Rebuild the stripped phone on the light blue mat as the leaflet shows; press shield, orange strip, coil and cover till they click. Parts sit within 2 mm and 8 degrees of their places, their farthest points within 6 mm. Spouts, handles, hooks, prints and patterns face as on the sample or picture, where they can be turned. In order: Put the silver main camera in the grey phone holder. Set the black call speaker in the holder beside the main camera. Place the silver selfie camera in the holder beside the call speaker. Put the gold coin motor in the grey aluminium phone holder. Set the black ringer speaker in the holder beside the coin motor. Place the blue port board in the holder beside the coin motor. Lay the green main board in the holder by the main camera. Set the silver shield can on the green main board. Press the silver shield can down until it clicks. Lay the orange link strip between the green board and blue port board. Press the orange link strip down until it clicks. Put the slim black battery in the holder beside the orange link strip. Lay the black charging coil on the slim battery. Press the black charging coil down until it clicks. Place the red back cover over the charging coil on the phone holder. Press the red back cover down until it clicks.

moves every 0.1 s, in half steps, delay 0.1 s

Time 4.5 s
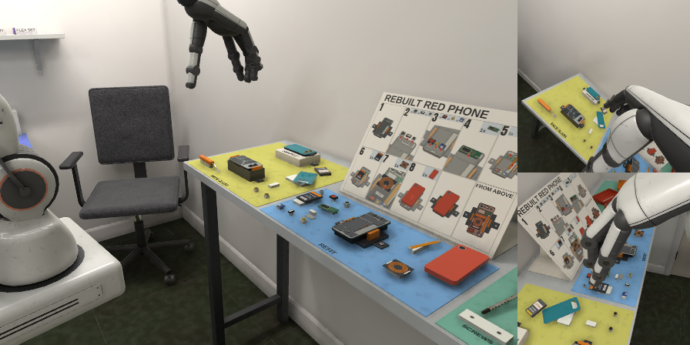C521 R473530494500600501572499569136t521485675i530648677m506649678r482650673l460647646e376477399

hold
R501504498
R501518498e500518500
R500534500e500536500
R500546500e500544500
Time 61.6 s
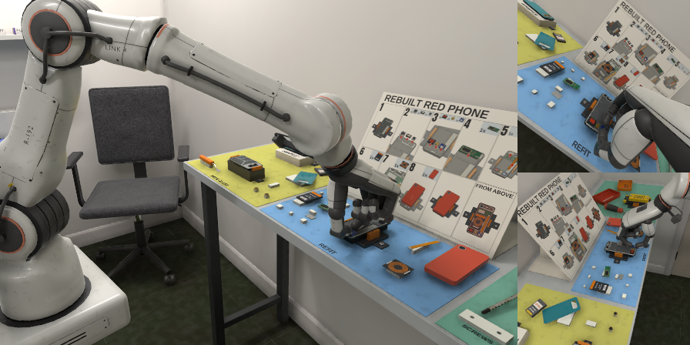C521 R545601424501600500579500561000t525551655i526581656m510563594r486559584l469557576e425502407

hold
hold
hold
hold
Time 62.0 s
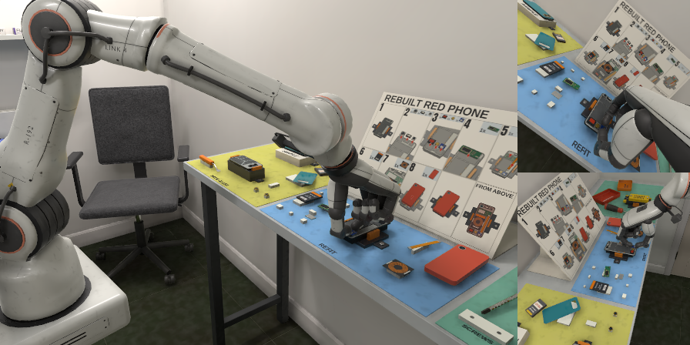C521 R545601424500600500579500561000t525551655i526582657m510563594r486559584l469557576e425502407

hold
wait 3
R496500499
hold
hold
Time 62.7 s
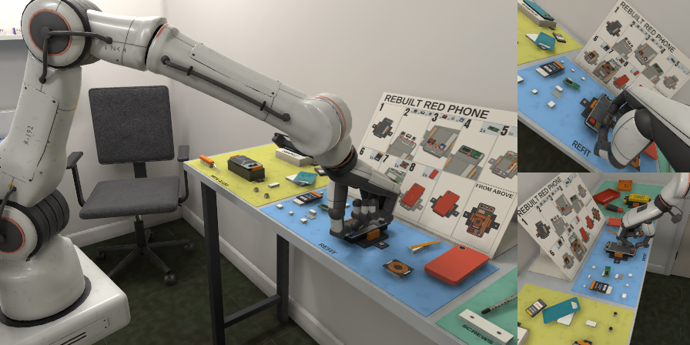C521 R544601424501600500579500561000t525551655i526582657m510563594r486559584l469557576e425502407

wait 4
Rt500502499i500499500
Rt500501500i500499500
Rt500499500i500501500
Rt500498500i500502500
Rt500497500i500503500
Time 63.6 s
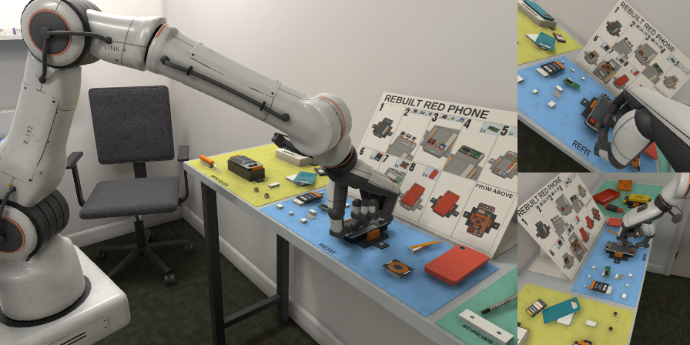C521 R544601424500600500579500561001t525551655i526582656m510563594r486559584l469557576e425502407

hold
hold
Ri499502501
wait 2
R499496502m500500501r500500501
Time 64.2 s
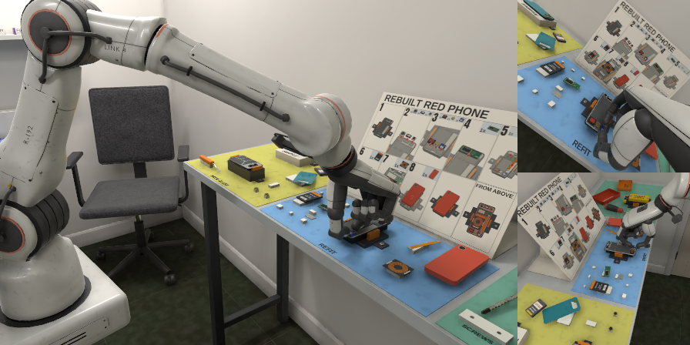C521 R544601424501600500579500561005t525548655i526585657m510563594r486559584l469557576e425502407

R499494502t500498500i500504500
R498490499500508500500t500492500i499509500m500499505r500499503l501498503
R497486501500518500500t499487499i498513499m499499507l501499506
R497484508500528500500t499486501i498513499m499499508r500499503l500499505
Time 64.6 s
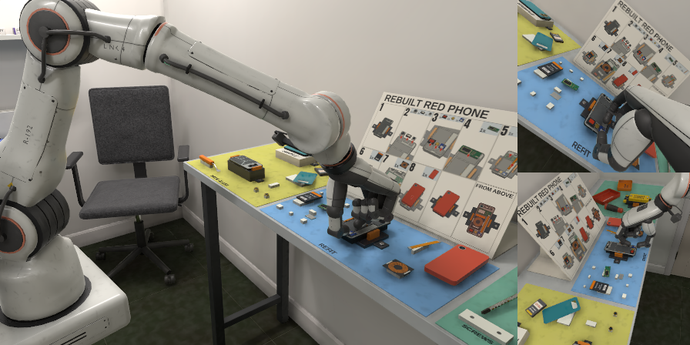C521 R544600424500600500583500556015t524541655i525593657m509562598r486558587l470556579e423501407

R495484515498534499500t499490502i499508500m500500506r499500503l500501504
R491486527498536499500t499495500m500500504l500500503
R492490537498538499500r500500503
R492494544498534499500t500500498r500500503
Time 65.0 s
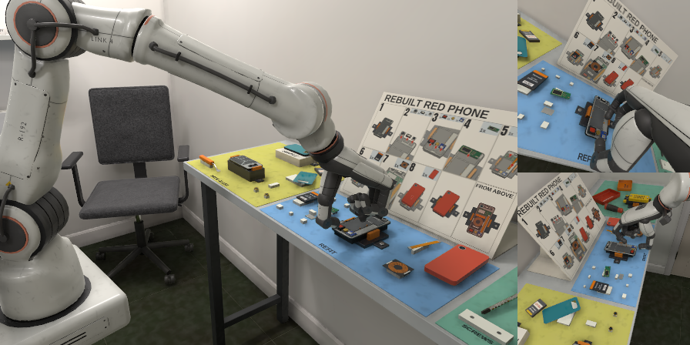C521 R543597429500600500595500532029t523532655i524601657m509562605r486558590l469556584e417499410

R490496547498532499500
R490498547498530499500r500499502
R490498547498530499500r500499502
R488498549500532500500
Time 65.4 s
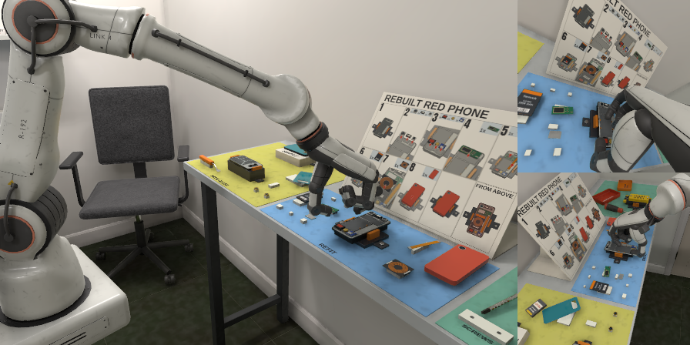C521 R541597441500600500600500505029t523532654i524601657m509562605r486557593l469556584e414498414

R489498553500536500500
R488498555500538500500
R490498556498538499500
R490498554498538499500
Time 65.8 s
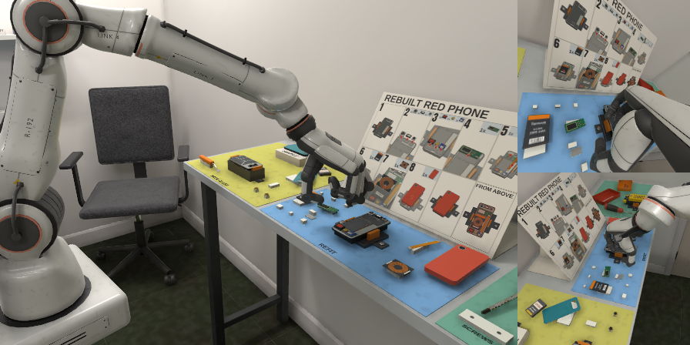C521 R539597453500600500597500477029t523532654i524601657m509562605r486557594l469556584e414499419

R492502548498538499500
R490504541500538500500
R492508529499538502500
R496510520499538502500
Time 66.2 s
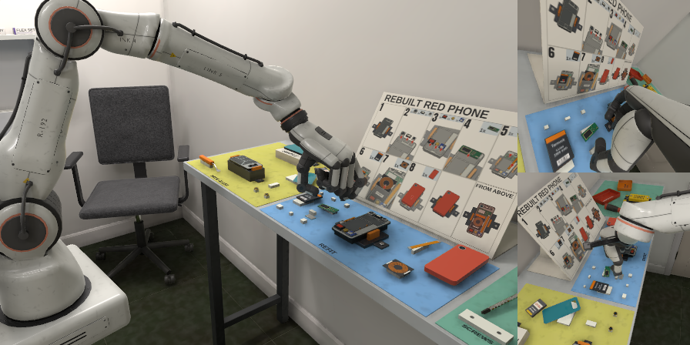C521 R538598460500600500588499453029t523532654i524601657m509562605r486557594l469556584e419502426

R497514509499538502500
R497512503500536500500
R498510499500526500500
R498506499499518502500
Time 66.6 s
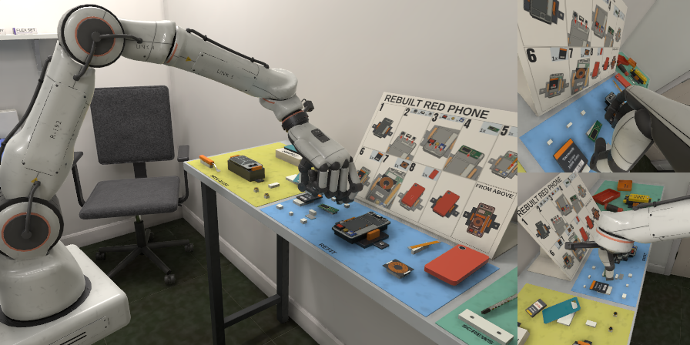C521 R537600462501600500573500432029t523532654i524601657m509562605r486557594l469556584e425505431

R499504497499510502500
R499504497500504500500
R499502497500502500500
hold
